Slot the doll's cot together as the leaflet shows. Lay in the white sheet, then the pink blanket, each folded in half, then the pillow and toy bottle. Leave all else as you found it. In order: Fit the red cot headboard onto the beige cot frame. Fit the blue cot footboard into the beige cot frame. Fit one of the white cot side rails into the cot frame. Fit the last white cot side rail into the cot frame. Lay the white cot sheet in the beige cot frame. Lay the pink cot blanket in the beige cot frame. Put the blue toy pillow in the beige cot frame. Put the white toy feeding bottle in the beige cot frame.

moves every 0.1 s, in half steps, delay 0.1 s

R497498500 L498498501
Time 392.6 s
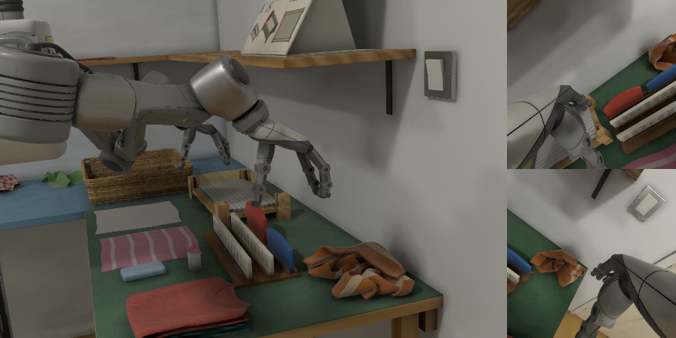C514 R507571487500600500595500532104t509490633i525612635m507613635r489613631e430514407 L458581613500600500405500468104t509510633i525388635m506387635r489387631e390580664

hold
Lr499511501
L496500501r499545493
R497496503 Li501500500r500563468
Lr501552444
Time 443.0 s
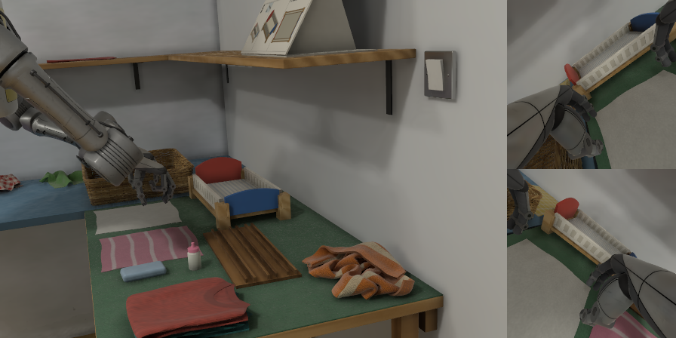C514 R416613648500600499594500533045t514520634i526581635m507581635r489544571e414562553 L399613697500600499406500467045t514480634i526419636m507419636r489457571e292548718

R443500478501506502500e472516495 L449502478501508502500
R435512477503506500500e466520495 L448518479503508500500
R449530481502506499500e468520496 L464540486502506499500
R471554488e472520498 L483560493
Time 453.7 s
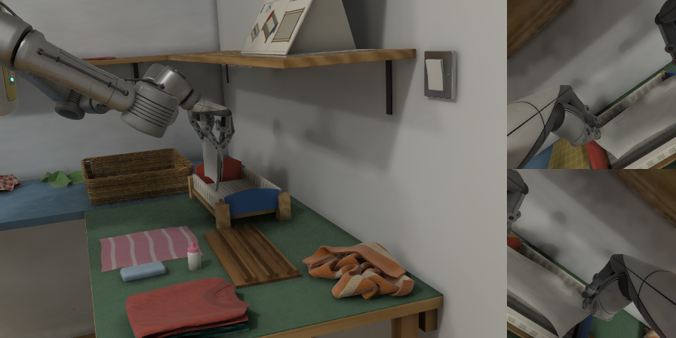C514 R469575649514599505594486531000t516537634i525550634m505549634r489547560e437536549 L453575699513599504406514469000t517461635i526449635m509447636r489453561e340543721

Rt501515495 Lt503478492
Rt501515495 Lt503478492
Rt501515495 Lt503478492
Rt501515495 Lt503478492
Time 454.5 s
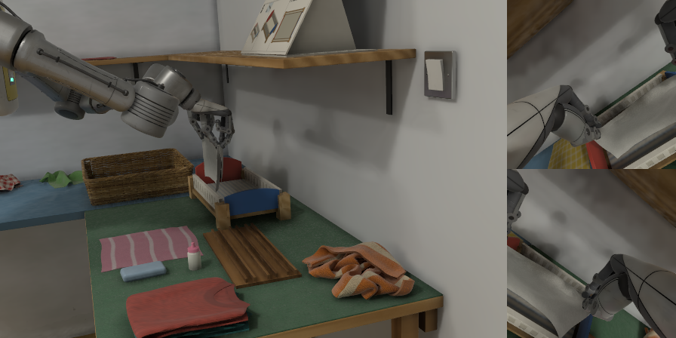C514 R469575649514599505594486531000t516537634i525550634m505549634r489547560e437536549 L453575699513599504406514469000t517461635i526449635m509447636r489453561e340543721

Rt501515495 Lt503478492
Rt501515495 Lt503478492
Rt501515495 Lt503478492
R497516497t501515495 L499516496t503478492
R497544497t501515495 L499544496t503478492
R500566497t501515495 L500564497t503478492
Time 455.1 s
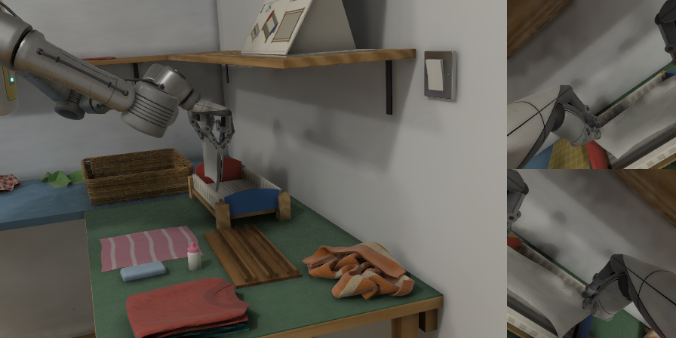C514 R469576649514599505594486531000t516537634i525550634m505549634r489547560e437536549 L453576698514599504406514469000t517461635i526449635m509447636r489453561e340544720

R504572499t501515495 L506570500t503478492
R517566504t501515495e486516512 L517568504502498499500t503478492
R531562508500500497500t501515495e489508518 L532560509502498496500t503478492
R545556512502500493500t501515495e490506525 L542556511503500495500t503478492
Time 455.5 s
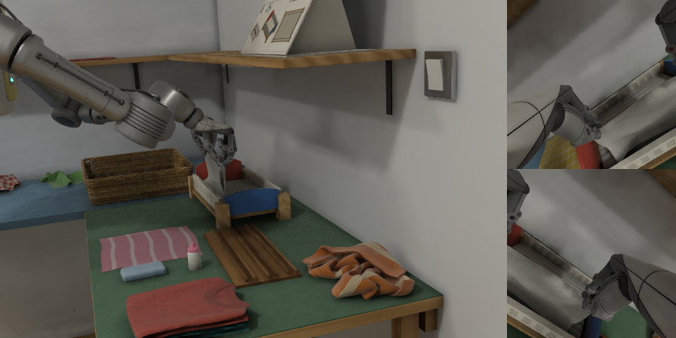C514 R470588649513599505594486531000t516537634i525550634m505549634r489547560e433542550 L454588699513599504406514469000t517461635i526449635m509447636r489453561e340550716

R547556512502500493500t501515495 L547554512502500493500t503478492
R549554513503500495500t501515495 L547554512502500493500t503478492
R547552512503500495500t501515495 L547552515502500493500t503478492
R546552513505500493500t501515495 L547552515502500493500t503478492
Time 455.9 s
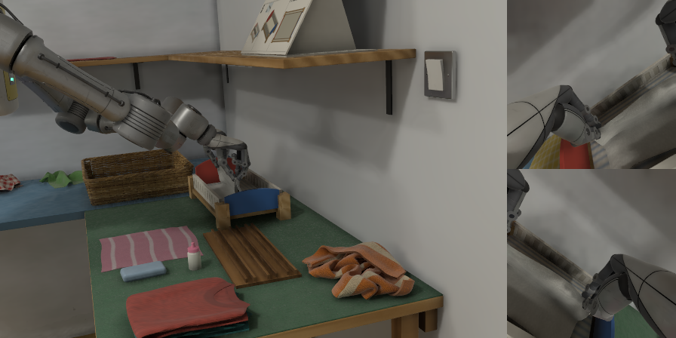C514 R479600652517599504594483531000t516537634i525550634m505549634r489547560e431543555 L463600702516599505407517469000t517461635i526449635m509447636r489453561e345554710

R546552513503500492500t501515495 L547552515503500492500t503478492
R545546512503500492500t501515495 L545544512503500492500t503478492
R540532510t501515495 L538532510t503478492
R527516506503500495500t501515495 L527516506502500496500t503478492
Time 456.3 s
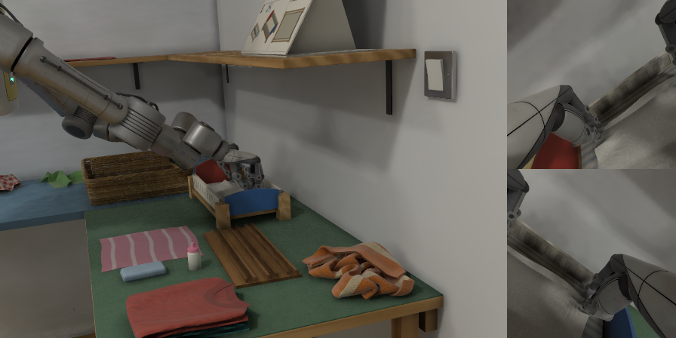C514 R490613656521598506593478531000t516537634i525550634m505549634r489547560e426545564 L474613705521598507407522470000t517461635i526449635m509448636r489453561e353557702

Rt501515495 L511504504502500496500t503478492
Rt501515495 Lt503478492
Rt501515495 Lt503478492
Rt501515495 L499498498t503478492
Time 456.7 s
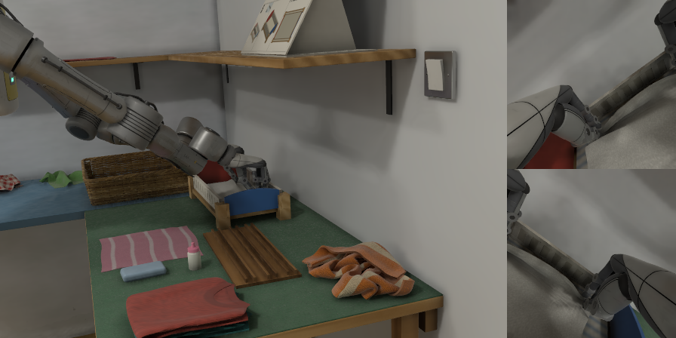C514 R494615657523597507592476530000t516537634i525550634m505549634r489547560e424545568 L478615707523597507408524470000t517461635i526449635m509448636r489453561e356558699

Rt501512496i498495498m501496498r500499501 Lt502481494i498504499m497507496r500501501
Rt500504498i501507501m501507500r500498505 Lt501493497i500491502m499496498r500502505
R500496497t499496500i502516501m502518501r500497507 L499494498t499505498i501484501m499485499r500501506
R500494497t499493501i501517501m501519501r500499506 L499492498t499509499i501483501m500483500r500502508
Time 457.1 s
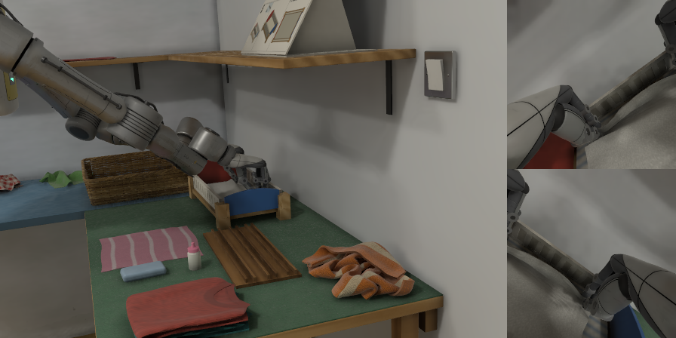C514 R494615657523597507592476530000t517538633i525553635m506553634r489545564e424545568 L478615707523597508408524470000t517459635i525445636m507445635r489455564e356558699

R499490498i500516499m501514501r500499506 L499490498t498511501i500484500m499486501r500501506
R497488497i499508500 L499488496i500493499m500494500r500501504
R497472497500500503500m500505501r500499503e516486494 L497474497t500502500e506486513
R495450497t500501500i500499500m500503501e527476485 L497452497500500503500t500498500i500503499m500499501
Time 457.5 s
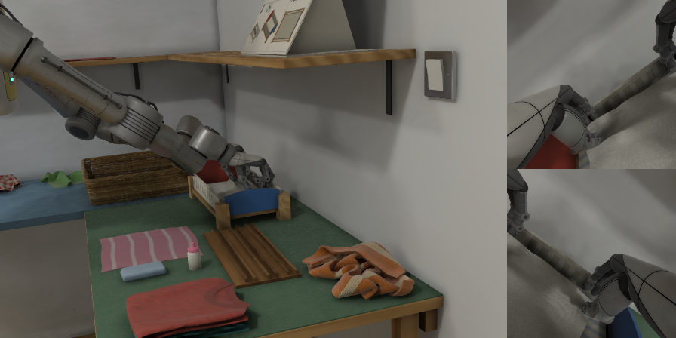C514 R494614657523597507592476530023t515531634i525571636m507569635r489544571e425545567 L478613707523597508408524470024t515469635i526429636m507431635r489456571e355557700

R484430488497500508500t500499500i500501500m500502501 L485432489498498510500t500501500i499500500m500499501
R465420472496500517500t500501500i500500499m500499500 L468422472496498517500t500501500
R447438451494500518500t500497500i500503500m500502500 L450436451495500515500t499503500i500497500m500497500
R434468427t500499500i501500500m500499500e520506416 L438466429t500500499i501500500m500501500
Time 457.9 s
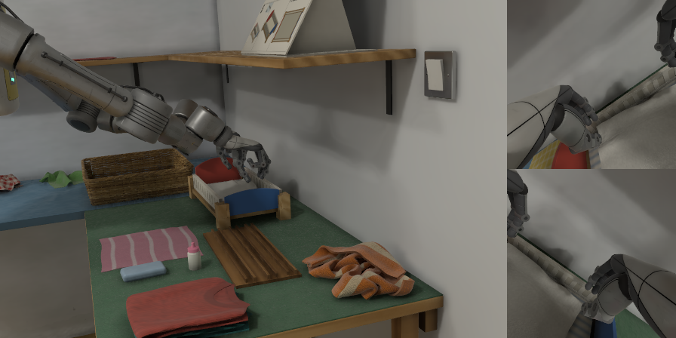C514 R490600654516599506594483530024t515531634i525571635m507571635r489543571e431540560 L474600704516598506407517468024t515470634i525429635m507429636r489456571e354552707

R428492414t499496500i500503500m500503500e507518407 L432492416498500504500t500503500i500497500m500498500
R429500408t500499500i499500500m499500500e497522405 L433500410500500503500t500501500i500499500m500500499
R428500411t500497500i500503500m500504500e491522410 L433500410t499503500i500496500m500496500
R428502411t500499500i500501500m500501500e486520411 L433502410t500501500i500499500m500499500e470530481
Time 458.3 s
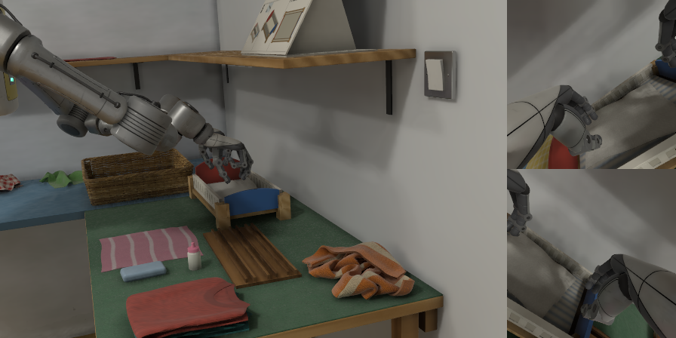C514 R477598639514599505594485531029t515528634i525573635m507573635r489543571e433543541 L462598689514599505406515468028t515472634i525427635m507428635r489456571e347556707

R428502411t500497500i500504500m500503500e483518414 L434500412t499503500i500497500m500496500e472530477
R428502411t500499500i500502500m500501500e479516415 L433500410t500501500i500499500m500499500e474530473
R428508411498502504500t500497500i500503500m500503500e475516419 L431506411500500503500t499503500i500497500m500497500
R430514413497502505500t500499500i500501500m500501500e470514423 L434512412498502504500t500501500i500499500m500499500
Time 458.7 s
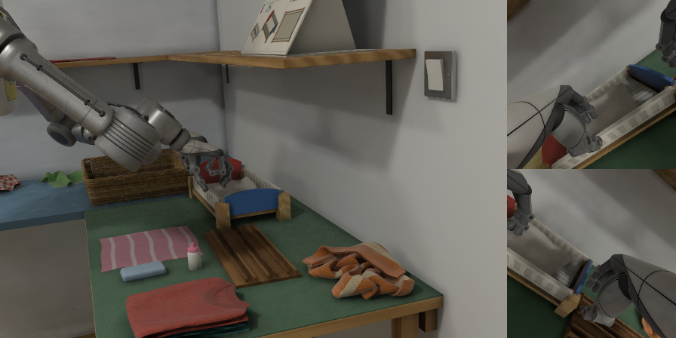C514 R461598619514599505594486531034t515526634i525576635m507576636r489543571e430547522 L447598670514599505406515469033t515474634i526424635m507424635r489456571e340562702

R431522414498504507500t499497500i500503500m500503500e468514427 L437518415498504507500t499503500i500497500m500497500
R431526414497504508500t500499500i500499500m500500499e466512427 L437524415497504508500t500501500i500501500m499500500
R431528414497504508500t499497500i500503500m500503500e462510429 L435528416498504510500t499503500i500497500m500497500
R431528414497506508500t500499500i500499500m501500500e460506429 L435528416498506510500t500501500i500501500m500501500
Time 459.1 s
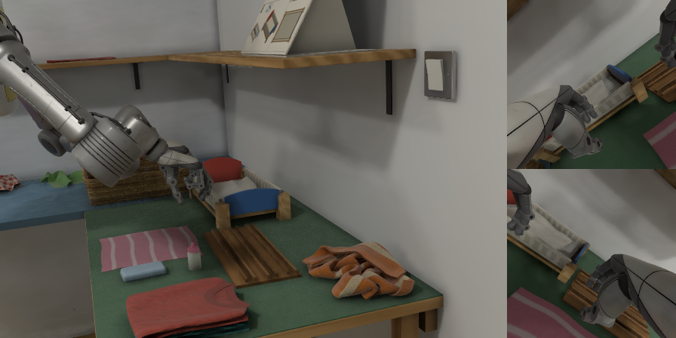C514 R448602602509600503595490529038t514524634i525577635m507578635r489543571e423550506 L434602652510599503405510470037t514476634i526423635m506422635r489456571e334569695

R431528414498506510500t500497500i500503500m500503500 L436528418498506510500t500503500i500497500m500497500
R431526417498504510500t500501500i501500500m499500500 L438528419497506508500t500499500i500499500m501500500
R432526419497504508500t500498500i500503500m500502500 L439528421497504508500t500502500i500497500m500497500
R435528422497504508500m500502500e456492437 L442528424498504510500e482520458
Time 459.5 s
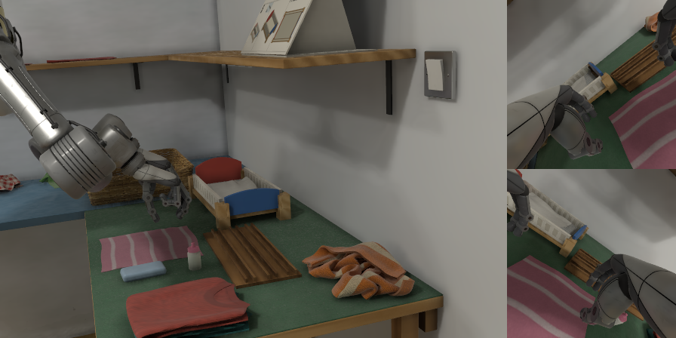C514 R435607587504600502597496526042t514522634i526579635m507580635r489543571e414551491 L423608637505600502404505474041t514478634i526421635m507420635r489456571e330574686

R452526441497504505500e471490454 L456524443498504507500e489514469
R477520470498502504500e484496479 L476520473e494506487
R492514494 L493514495
hold
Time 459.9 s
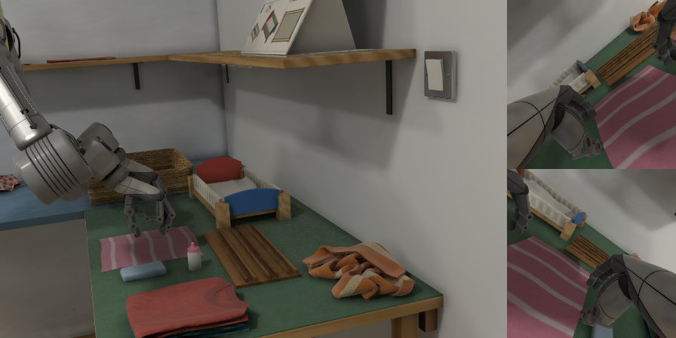C514 R426613574500600501597500523045t514521634i525581635m507582635r489543571e407550481 L414613625500600501403501476044t514479634i526419635m507419635r489456571e326578680

hold
hold
hold
hold
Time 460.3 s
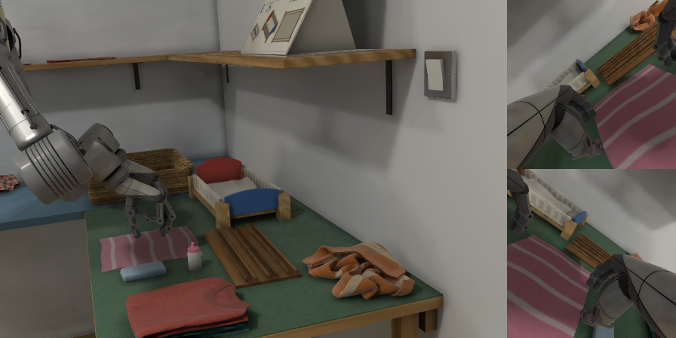C514 R426613575500600500597500523045t514521634i525581635m507582635r489543571e407550481 L414614626500600500403500476044t514479634i526419635m507419635r489456571e326578680

L498500501
R500498503 L498500504
hold
hold
hold
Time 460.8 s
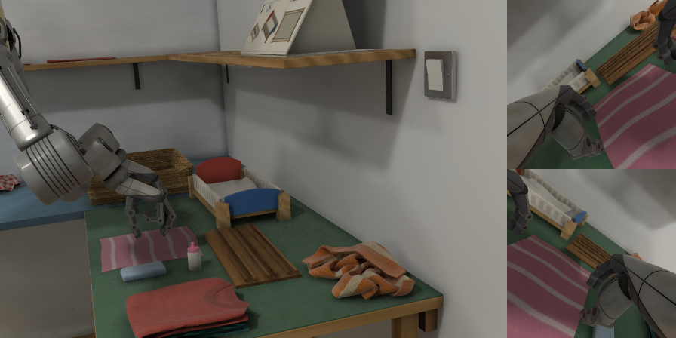C514 R426613575500600500597500523045t514521634i525581635m507582635r489543571e407550481 L414614626500600500403500476044t514479634i526419635m507419635r489456571e326577680

R497522500499498498500 L492522497500498500500
R499548498499494498500 L486546493500496500500
R497564497e490512504 L488562495
R497560497e490512506 L493560498
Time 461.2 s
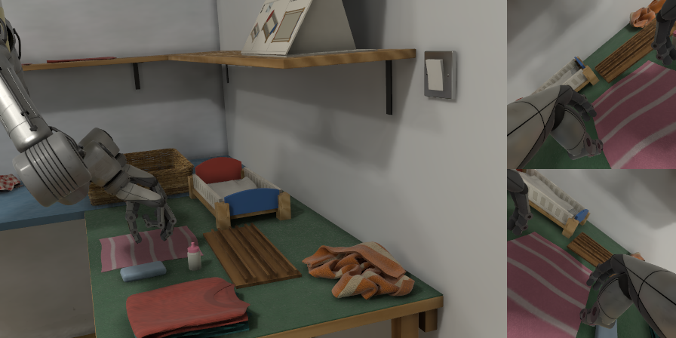C514 R426616575500600500597500524045t514521634i525581635m507582635r489543571e406552482 L413617626500600501403500475044t514479634i526419635m507419635r489456571e324578679

R497544500e492512507 L497544500
R498524501 L498524501
R498508501
hold
